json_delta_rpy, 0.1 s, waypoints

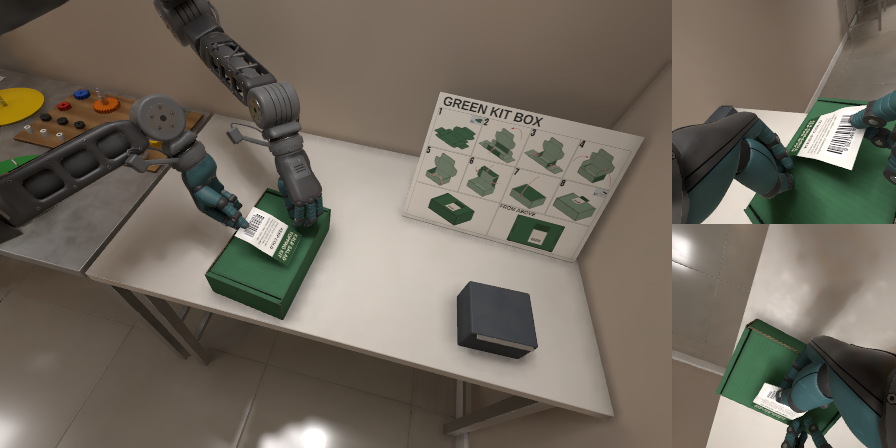R 271 18 946, 91 -22 -36, -34 12 -93, 0, tips 16 48 123, 16 60 124, 6 45 65, -10 42 57. L 351 85 911, -4 -5 -100, -77 64 0, 8, tips 15 -37 124, 21 -58 125, 4 -61 127, -13 -58 122. Base. Camera 501 -321 1455, -9 60 -79, 97 24 7

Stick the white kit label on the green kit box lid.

{"right": {"position": {"x": -7.4, "y": 1.1, "z": -22.0}, "rotation": {"roll": -0.2, "pitch": 0.1, "yaw": 0.4}, "grip": 0.01, "thumb": {"thumb_x": 0.8, "thumb_y": 1.5, "thumb_z": -0.6}, "index": {"index_x": -0.2, "index_y": -2.3, "index_z": -0.8}, "middle": {"middle_x": -0.1, "middle_y": 0.1, "middle_z": 0.3}, "ring": {"ring_x": 0.0, "ring_y": 0.0, "ring_z": 0.1}}, "left": {"position": {"x": 0.5, "y": -19.1, "z": 5.3}, "rotation": {"roll": 0.0, "pitch": -0.2, "yaw": 0.2}, "grip": 0.06, "thumb": {"thumb_x": 0.7, "thumb_y": 0.1, "thumb_z": -0.1}, "index": {"index_x": -0.8, "index_y": -0.7, "index_z": 0.2}, "middle": {"middle_x": 0.6, "middle_y": 2.1, "middle_z": -1.2}}, "base": {"forward": 0.2, "left": 0.0, "turn_left": 0.0}}
